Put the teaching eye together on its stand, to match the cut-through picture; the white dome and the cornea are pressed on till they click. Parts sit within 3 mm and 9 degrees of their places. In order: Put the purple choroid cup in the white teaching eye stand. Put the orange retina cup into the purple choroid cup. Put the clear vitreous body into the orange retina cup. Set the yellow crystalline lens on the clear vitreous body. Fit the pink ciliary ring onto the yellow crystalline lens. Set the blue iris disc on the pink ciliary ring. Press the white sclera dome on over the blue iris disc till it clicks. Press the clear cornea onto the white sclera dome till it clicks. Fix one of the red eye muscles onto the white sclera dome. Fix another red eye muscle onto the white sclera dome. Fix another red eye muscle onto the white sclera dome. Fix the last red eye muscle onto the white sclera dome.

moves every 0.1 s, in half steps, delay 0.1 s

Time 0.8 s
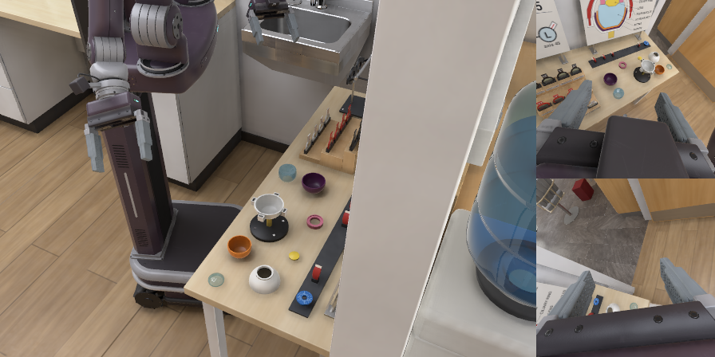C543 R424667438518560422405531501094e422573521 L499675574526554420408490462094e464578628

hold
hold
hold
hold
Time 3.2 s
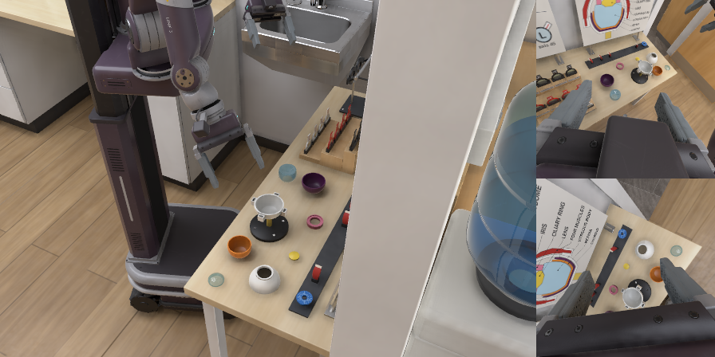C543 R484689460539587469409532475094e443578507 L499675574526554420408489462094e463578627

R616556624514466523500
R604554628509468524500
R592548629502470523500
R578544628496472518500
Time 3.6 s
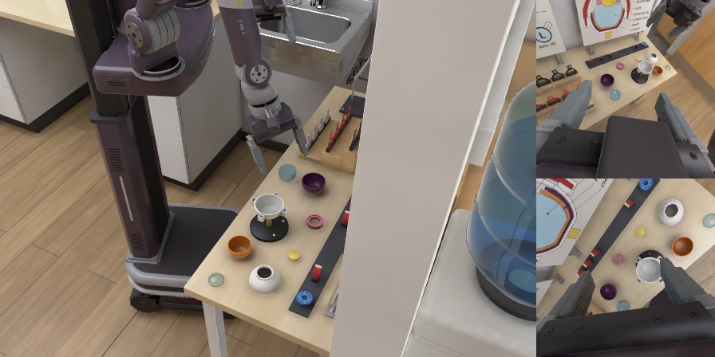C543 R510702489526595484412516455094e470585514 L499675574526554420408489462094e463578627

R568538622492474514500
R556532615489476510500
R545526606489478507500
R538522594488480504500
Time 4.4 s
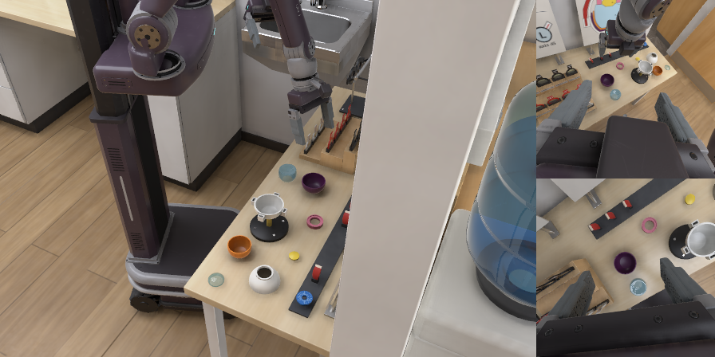C543 R527713527522595476426500432094e484596541 L499675574526554420408489462094e463578627

hold
hold
hold
hold
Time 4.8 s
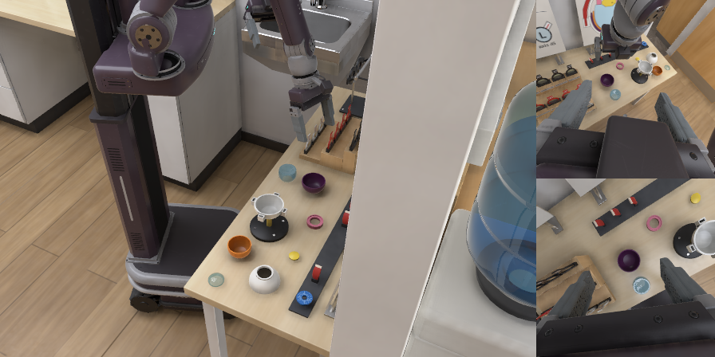C543 R527714528523594476427500432094e484597542 L499675574526554420408489462094e463578627

hold
R497496501
hold
R497498501
hold
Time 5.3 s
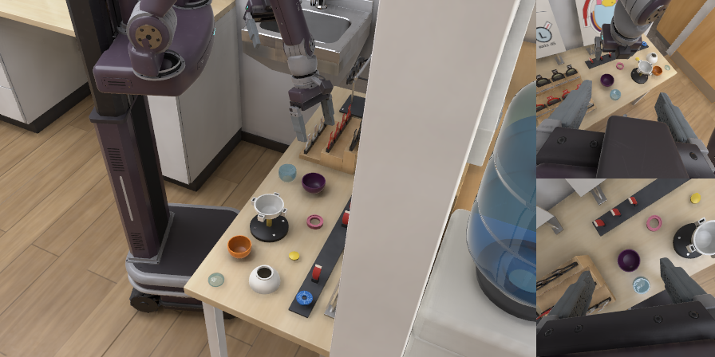C543 R527713528523594476427500432094e484597542 L499675574526554420408489462094e463578627

R497498501
R497498501
R497504501 L497504501
R497516501e500518500 L497516501e500518500
R497530501e500532500 L497530501e499534502
R497544501e502544501 L497544501e503544499
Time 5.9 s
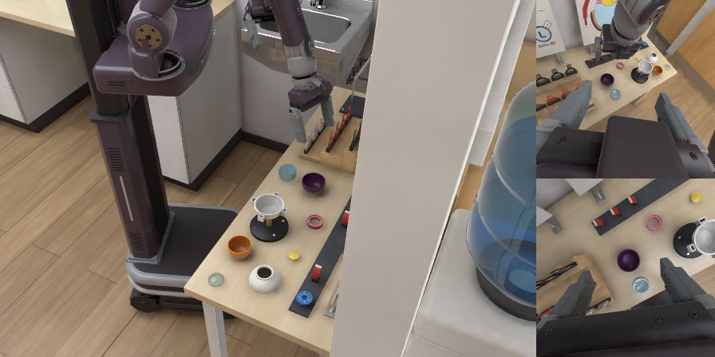C543 R527715528523594476427500432094e484598542 L499677574526554420408489463094e464580627

R500550500e504550500 L497550501e509548496
R498550499e503550499 L497550501e507550497
R497546501e500548500 L499548502e503548499
R497542501e497544501 L497542501e497546501
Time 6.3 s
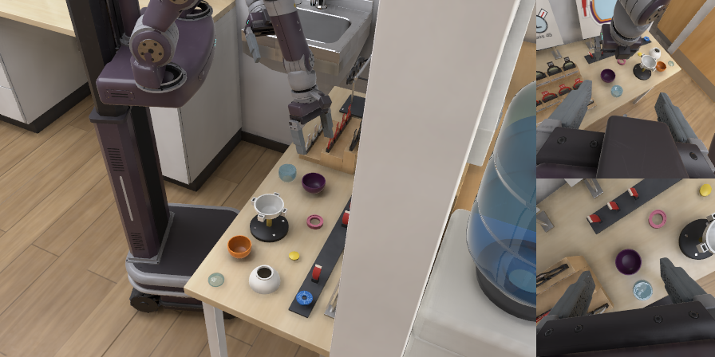C543 R527726528522594476427500432094e485611542 L499688574526554420408489463094e465592626

R497542501e500546500 L497542501e497546501
R497542501e500546500 L497544501e500546500
R497544501e500546500 L500546500e503546499
R499546502e500548500 L500546500e500546500
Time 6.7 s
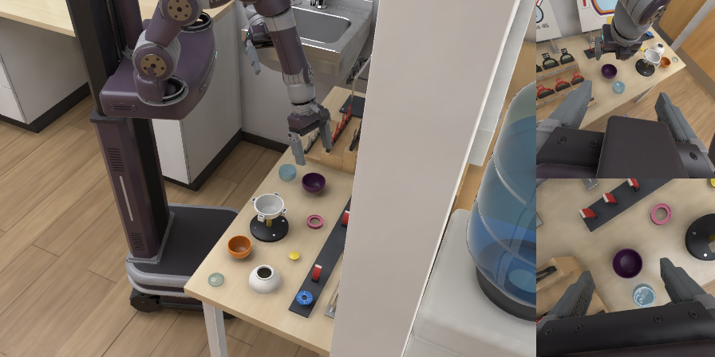C543 R527736528523594476427500432094e485620542 L499698574526554420408489462094e465602626

R499542502e500544500 L497542501e496544502
R497532501e497536501 L497532501e491536504
R498518499e496522500 L497518501e489524503
R498506499
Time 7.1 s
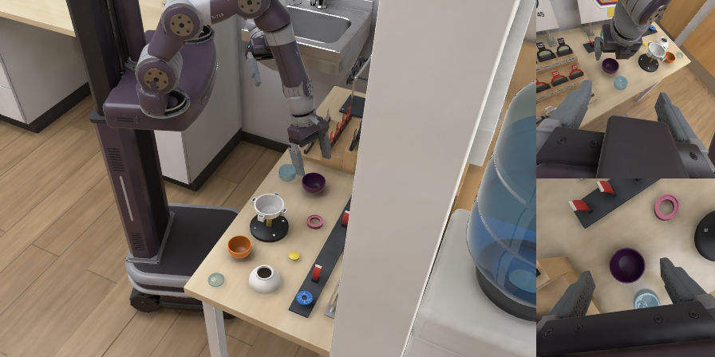C543 R527744529523594476427500432094e484627542 L499706574526554420408489462094e463609627

L497500501
hold
hold
hold
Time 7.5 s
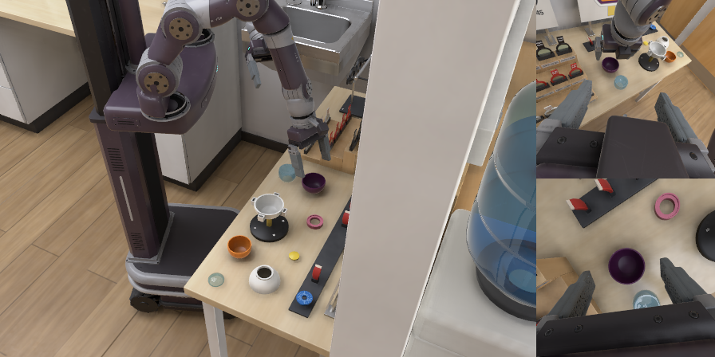C543 R527744528523594476427500432094e484628542 L499706574526554420408489462094e463609627

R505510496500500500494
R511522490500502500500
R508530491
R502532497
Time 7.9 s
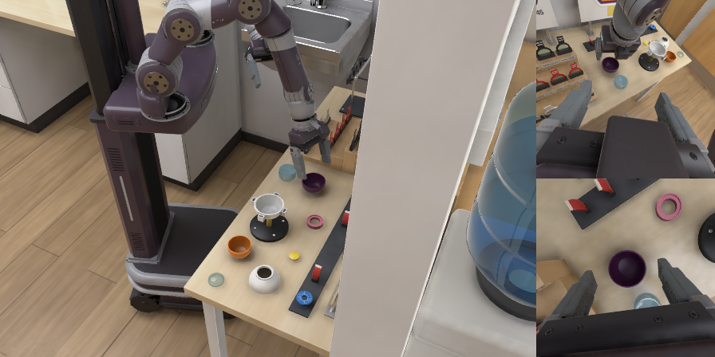C543 R528747527522595476427500432088e486630541 L499706574526554420408489462094e463609627

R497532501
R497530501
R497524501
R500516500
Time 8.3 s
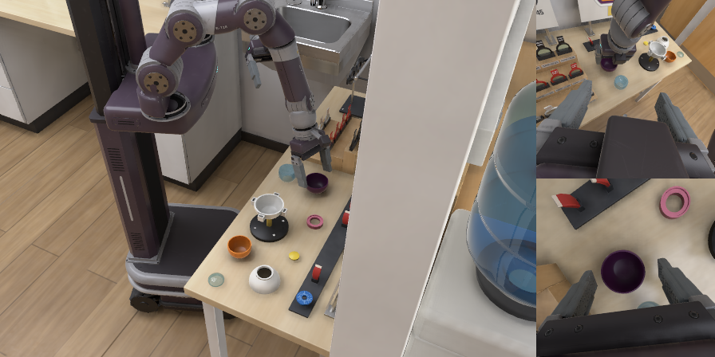C543 R529754527522595476426500432088e488636541 L499706574526554420408489462094e463609627

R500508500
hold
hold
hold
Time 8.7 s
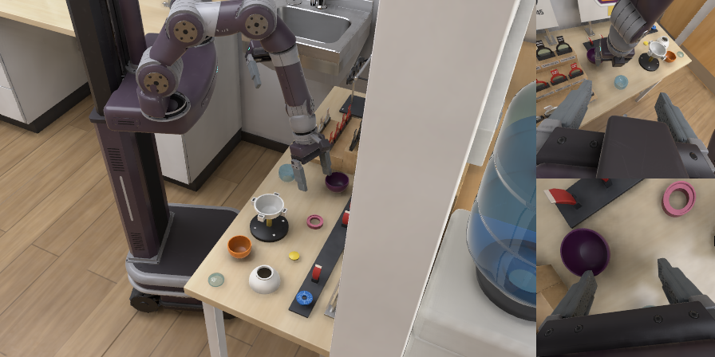C543 R529756527522595476427500432088e488638541 L499706574526554420408489462094e463609627

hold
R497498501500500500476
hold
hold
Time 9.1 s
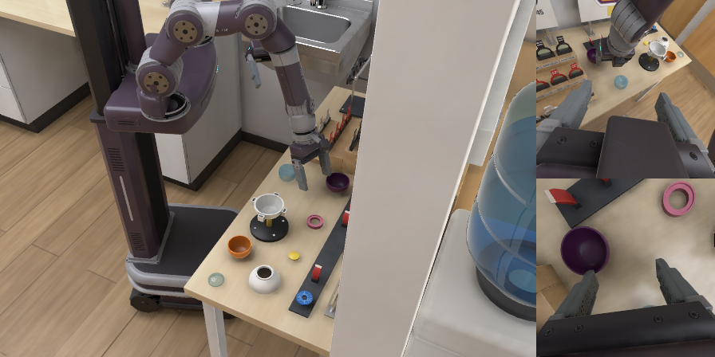C543 R529756527522595476427500432064e488638541 L499706574526554420408489462094e463609627

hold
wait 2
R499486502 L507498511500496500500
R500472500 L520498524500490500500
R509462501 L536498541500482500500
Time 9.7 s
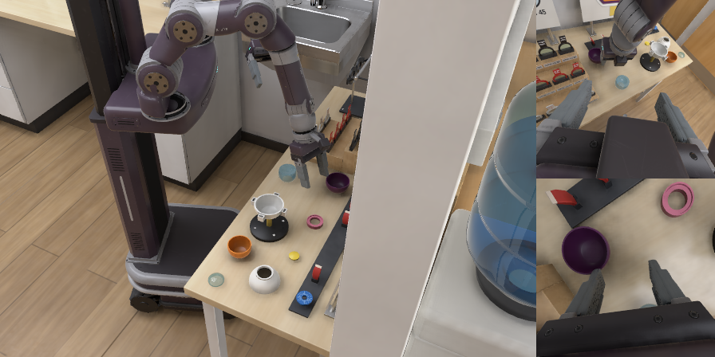C543 R529754527522594476427500432064e488636541 L501706576528554421409489460094e463609628

R521458501498500499524 L545500553500476500500
R542456500 L547500562500474500500
R559460499498498499500 L542498561500476500500
R567474499498498499500 L533498549501480498500
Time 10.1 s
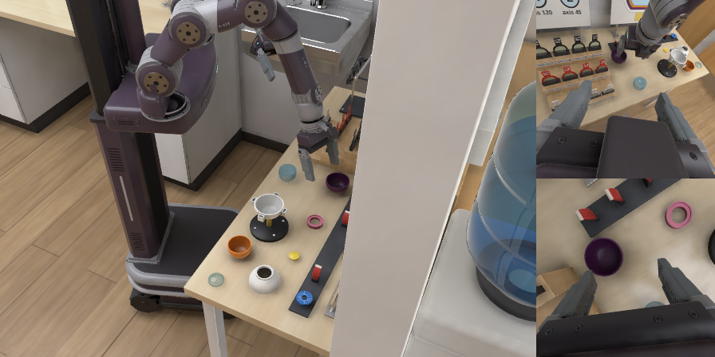C543 R537745527523594475427500432088e490631541 L510706588541554426417488445094e465609633

R562490498 L519498533501486498500
R539510498 L508498517
R517522499
R503518499 L499500502500498500500
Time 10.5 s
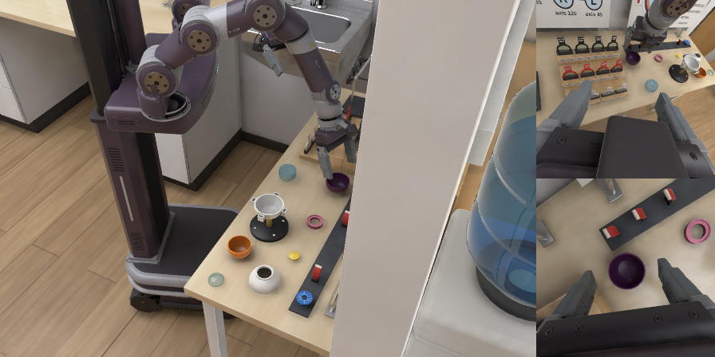C543 R546746527523594475427500432088e493634542 L513706593545554429420489441094e465609634

hold
hold
hold
L498498499
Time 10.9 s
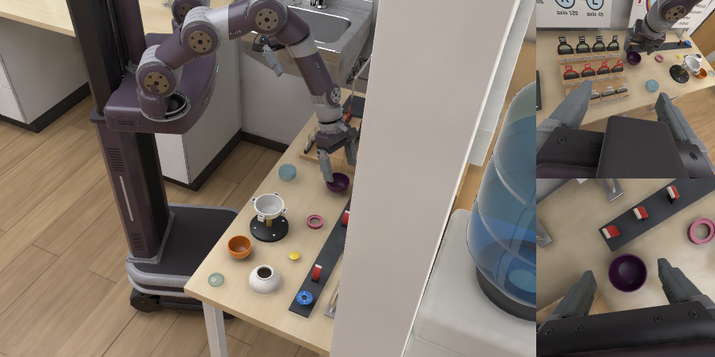C543 R546747527524594475427500431088e494636542 L513706593546554429421489440094e465609634

R499500502
R499510502498498499500
R499522502
R497530501
R497532501
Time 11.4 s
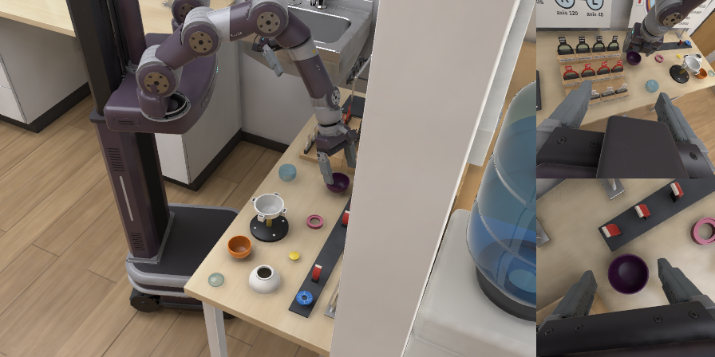C543 R546752527524594474428499431088e496639542 L513706593546554429421489440094e465609634

R498526499
R498518499
R498508499
hold
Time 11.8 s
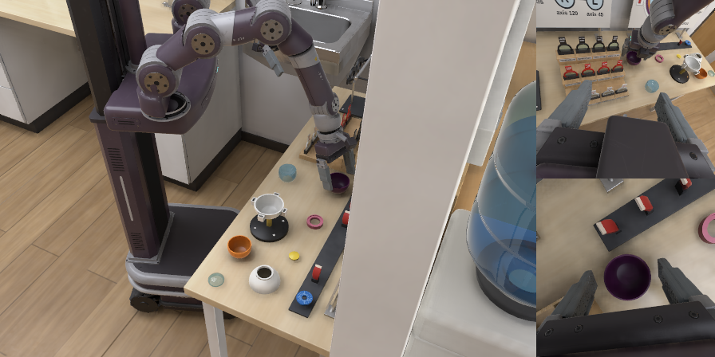C543 R546756527524594474428500431088e497643542 L513706593546554429421489440094e465609634

hold
hold
R497498501500500500476
hold
hold
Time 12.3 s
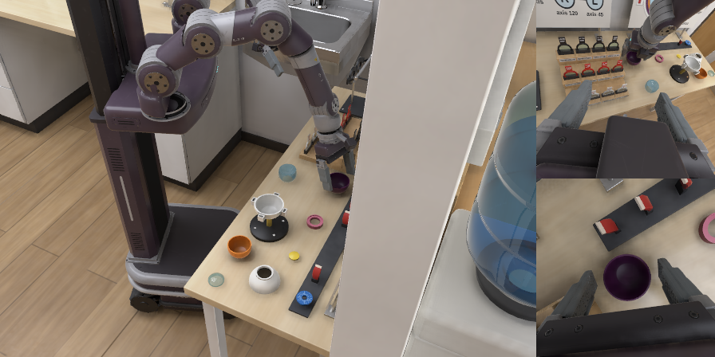C543 R546756527524594474428500431070e497642542 L513706593546554429421489440094e465609634

hold
hold
R500498500498500499496
hold
hold
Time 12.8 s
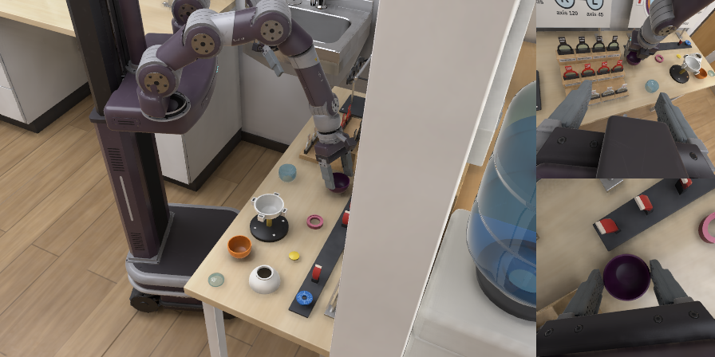C543 R546756527524593474428499431067e497643542 L513706593546554429421489440094e465609634

hold
R497486501
R494470499
R483450489500502500500
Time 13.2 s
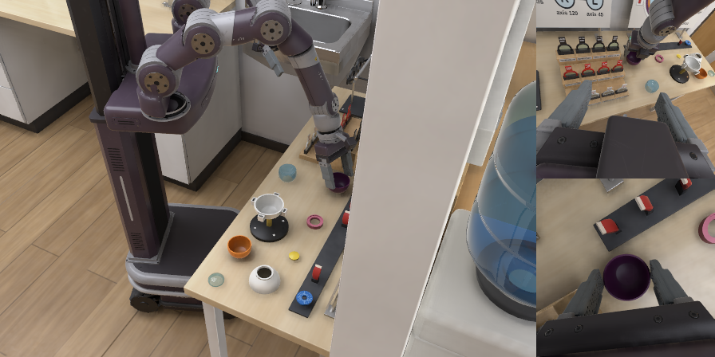C543 R546754527525593474428500431067e496640542 L513706592546554429421489440094e465609634

R467436477502506501500
R439428458502514501500
R413430439500520500500
R396438429500526500500
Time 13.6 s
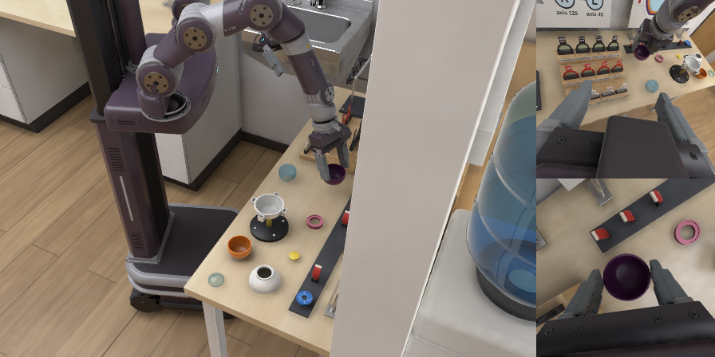C543 R538741521523593473424501436067e486626537 L513706593546554429421488440094e465609634

R391448425499530502500
R387458423499532502500
R387466421499534502500
R389472422501538503500
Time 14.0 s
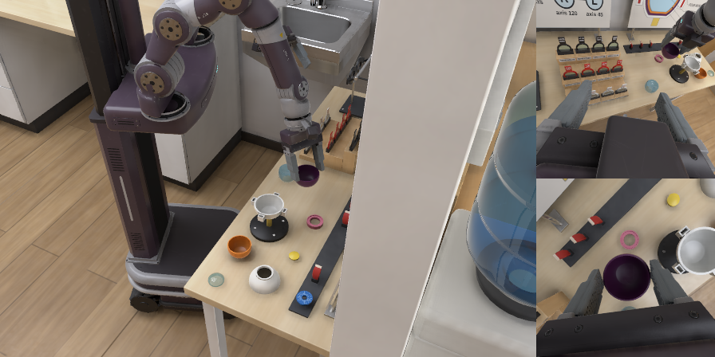C543 R516731505518593469412501453067e472616529 L513706592546554429421489440094e465609634

R396480429501538503500
R419496445499530502500
R445508464497520501500
R471516482
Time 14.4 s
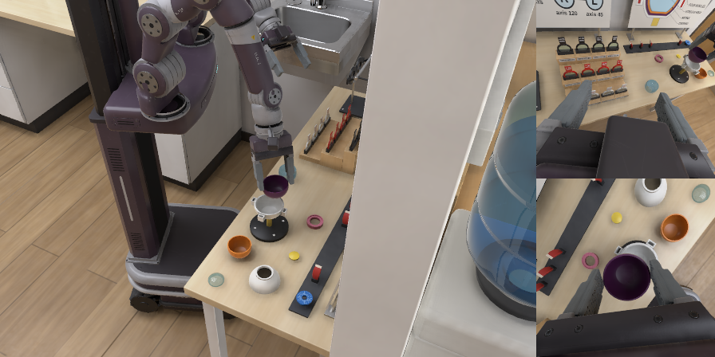C543 R498729491510594467403501474067e463613524 L513706592546554429421489440094e465609634

R489516495499504502500
R497510501
hold
hold
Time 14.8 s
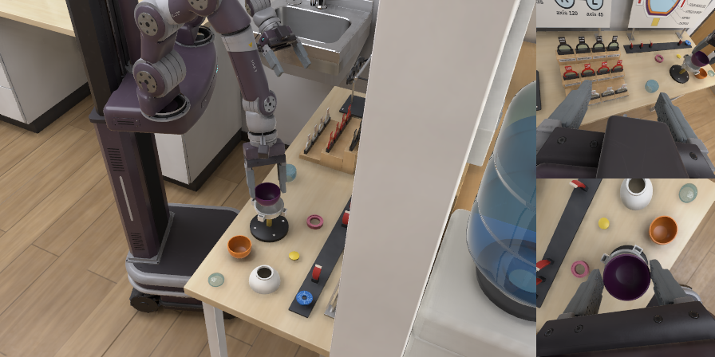C543 R495732489508594466403500477067e464615523 L513706592546554429421489440094e465609634

hold
R501504498
R505512496
R504520498499500502500
R503526499
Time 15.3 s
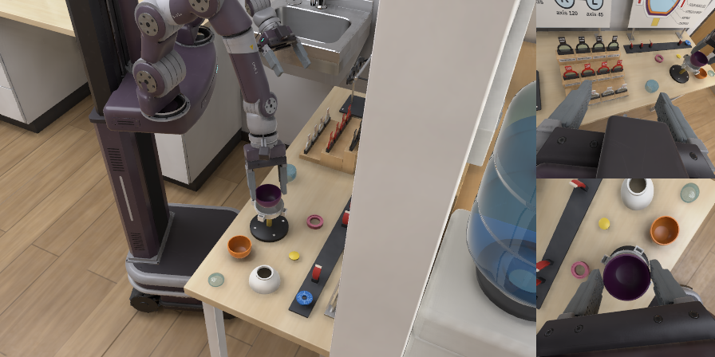C543 R496733489508594466403500477067e465617522 L513706592546554429421489440094e465609634

R499528502
R499526502
R499520502
R499512502
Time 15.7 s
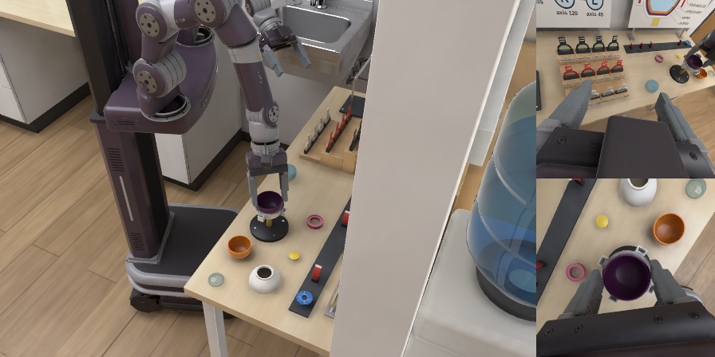C543 R497740489508593465403499477067e468623521 L513706592546554429421489440094e465609634

R497504501
R497500501500500500511
hold
hold
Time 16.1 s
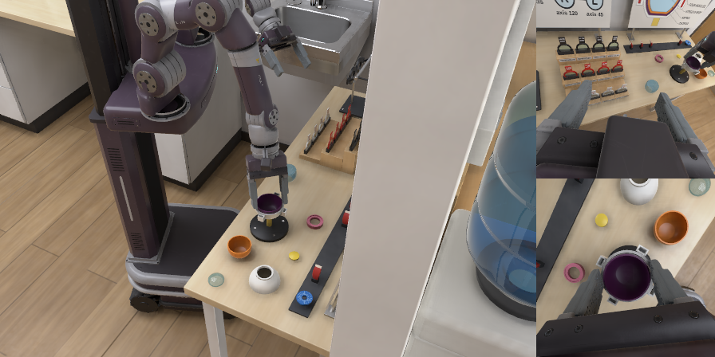C543 R497741489508593465403500477078e468623521 L513706592546554429421489440094e465609634

hold
hold
hold
R499492502
R498484499500502500500
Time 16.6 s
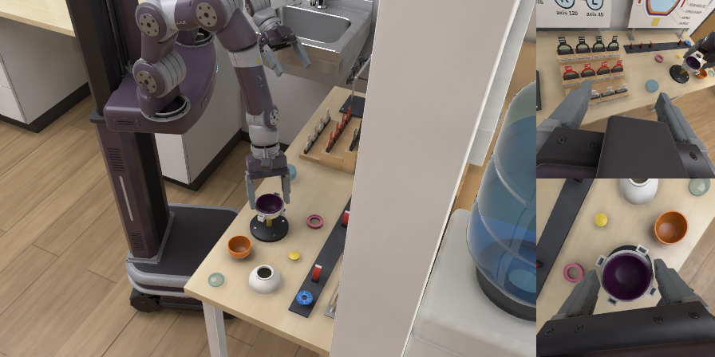C543 R497740489508593465403499477078e468623521 L513706592546554429421489440094e465609634

R492476490500504500500
R481474477501510498504
R461482452503520499500
R441494428503530499500
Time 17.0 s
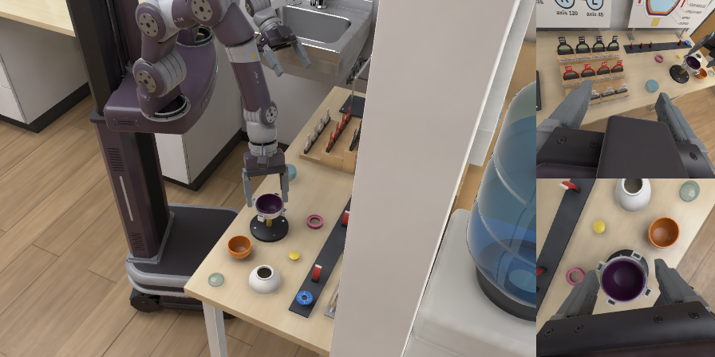C543 R493736484506594466401500484082e465619518 L513706593546554429421489440094e465609634

R430510415504534500500
R432526413503534499500
R445540433502526501500
R464544459499516502500
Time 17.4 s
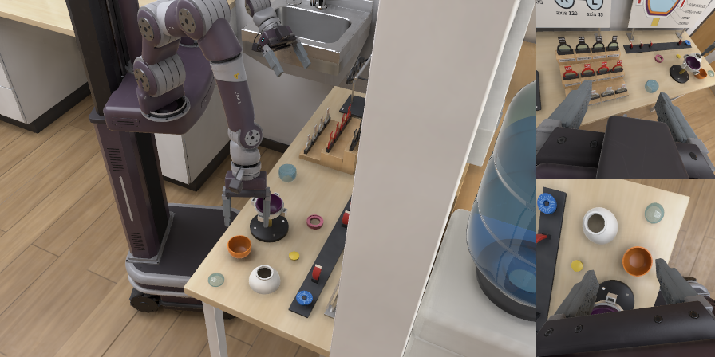C543 R480741466498595469400500506082e462623505 L513706592546554429421489440094e465609634

R483538482
R493526496
R499512502
R499502502500500500500
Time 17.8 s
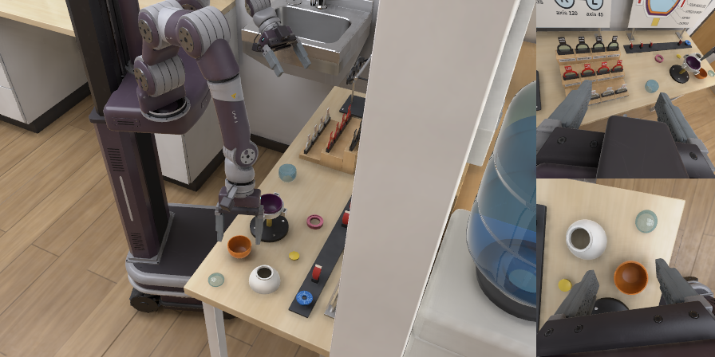C543 R478748464497595468400500509082e462629502 L513706592546554429421489440094e465609634

hold
hold
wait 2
R501498503
hold
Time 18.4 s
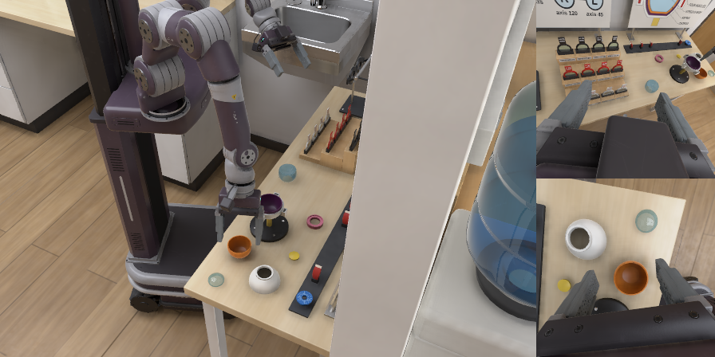C543 R478748464497595468400500509082e463629502 L513706592546554429421489440094e465609634

hold
hold
R496508510
R493520519
R492530516
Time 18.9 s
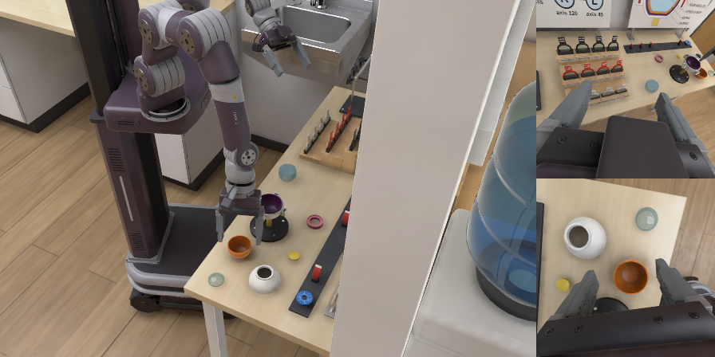C543 R478750466497595468400500510082e463631503 L513706592546554429421489440094e465609634

R497532508499498497500
R499526502
R499518502
R499508502500500500500
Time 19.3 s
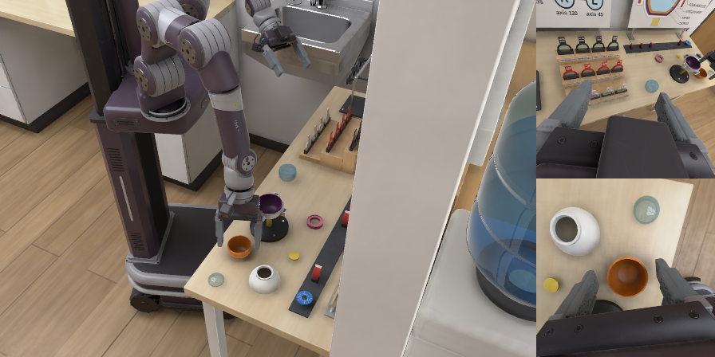C543 R478755466498595468400501509082e462636503 L513706592546554429421489440094e465609634

hold
hold
hold
R499498502500500500476
hold
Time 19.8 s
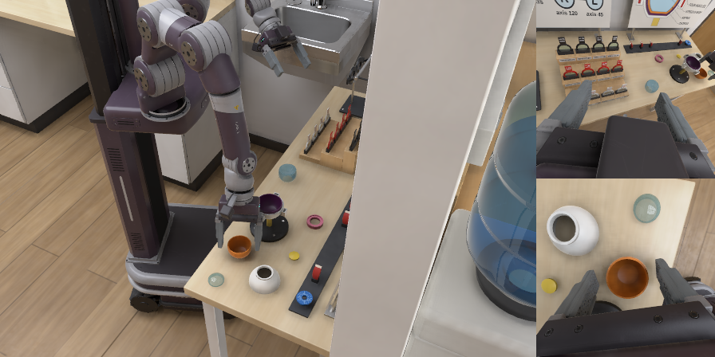C543 R478756466498595468400500509080e463637502 L513706592546554429421489440094e465609634

hold
R499498502500500500497
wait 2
R497486501
R499470502
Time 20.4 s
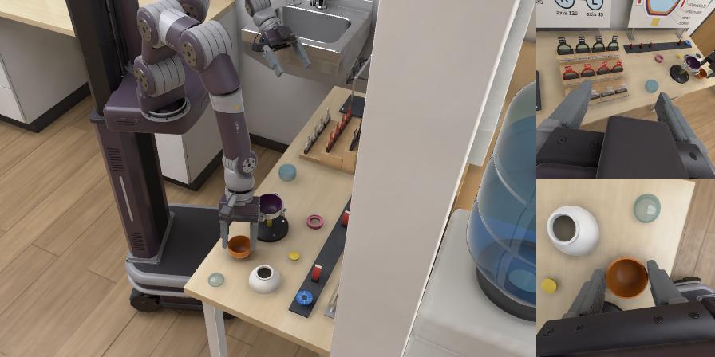C543 R478756467497595469400500509060e463636502 L513706592546554429421489440094e465609634

R501452503
R503436507500498500500
R510422514500494500500
R520414524500490500500
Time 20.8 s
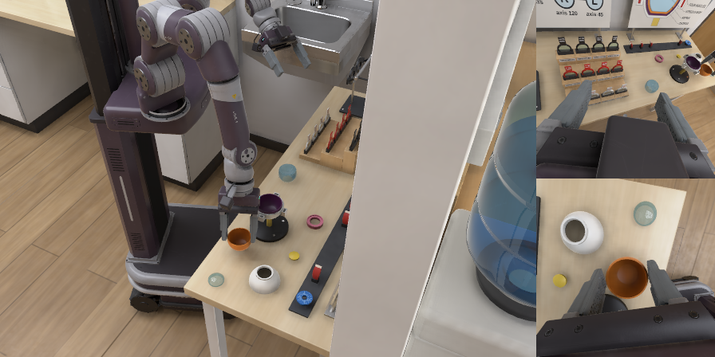C543 R478745467498595468400501508060e461625505 L513706592546554429421489440094e465609634

R534416540500484500500
R548424556502476501500
R563442569502470501500
R569464578502466501500
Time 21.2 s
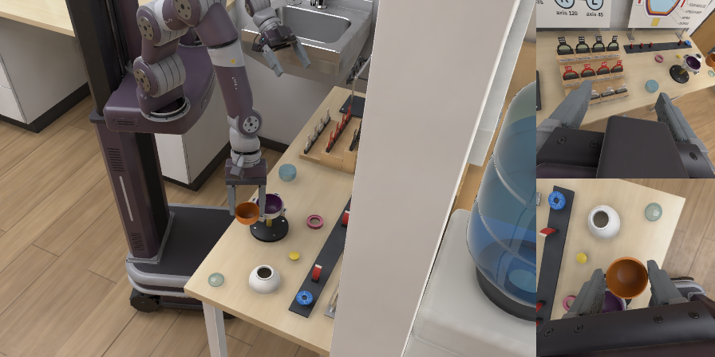C543 R486729476502595468400501494060e461611516 L513706592546554429421489440094e465609634

R556494565500472500500
R536516541500482500500
R516522519
R505518508503496499500
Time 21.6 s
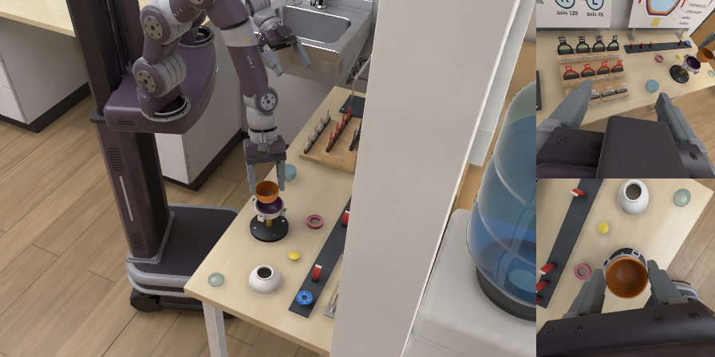C543 R496728488507595468403500478060e465612521 L513706593546554429421489440094e465609634

R499510502
hold
hold
hold
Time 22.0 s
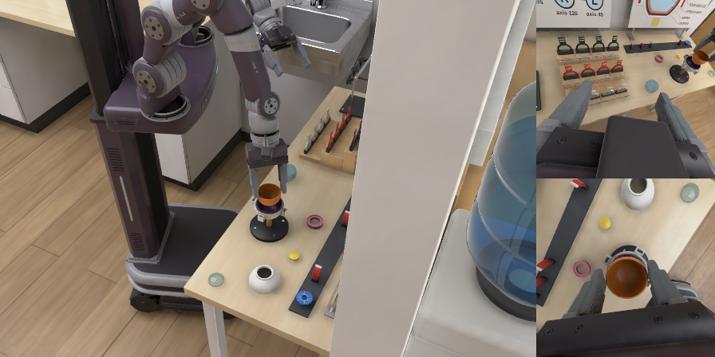C543 R497730488507595469403500477060e466613520 L513706592546554429421489440094e465609634

R499506502
R499514502501500498500
R499520502
R499524502
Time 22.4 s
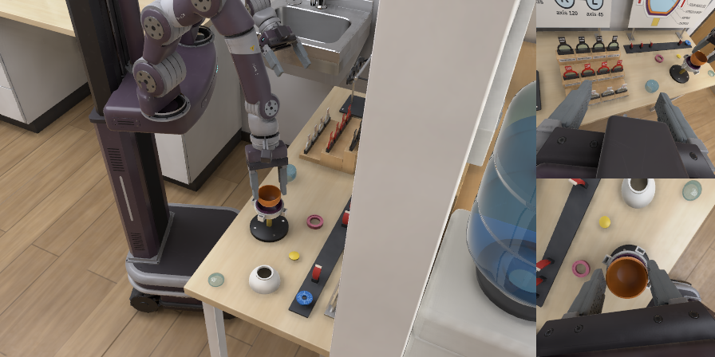C543 R497733488508595470403501477060e467616520 L513706592546554429421489440094e465609634

R499528502
R499528502
R499520502
R499512502
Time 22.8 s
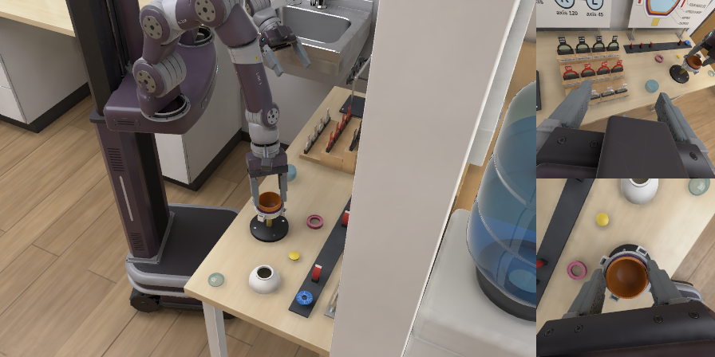C543 R497739488508595470403501477060e469620519 L513706592546554429421489440094e465609634

hold
R497500501498500499510
hold
hold
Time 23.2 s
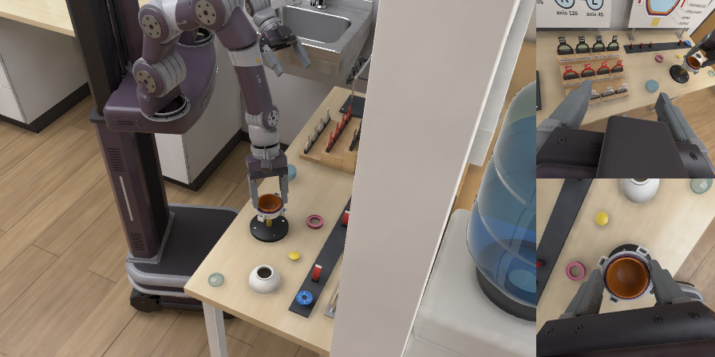C543 R497740488508595469403501476070e469621519 L513706592546554429421489440094e465609634

hold
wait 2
R499492502
R500484504
R504476517500496500500
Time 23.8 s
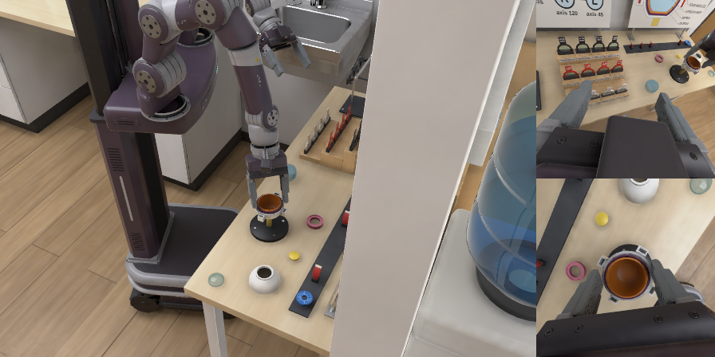C543 R497738489508595469403501477070e468620519 L513706592546554429421489440094e465609634

R509474534500492500504
R521474569500484500500
R528478602502476501500
R535488625502472501500
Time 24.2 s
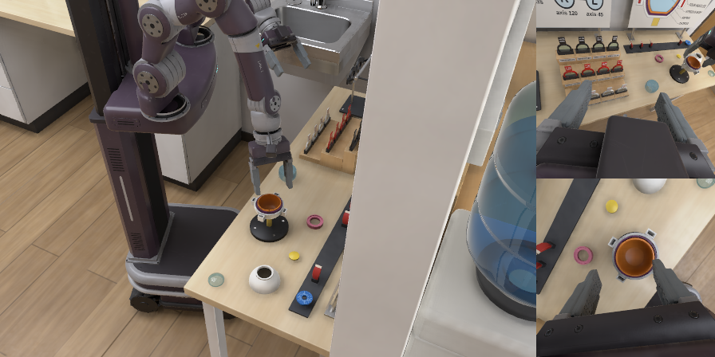C543 R500734499511595470405501469074e468617524 L513706592546554429421489440094e465609634

R537500634502470501500
R538516632500468500500
R535532625500470500500
R527548597503476499500
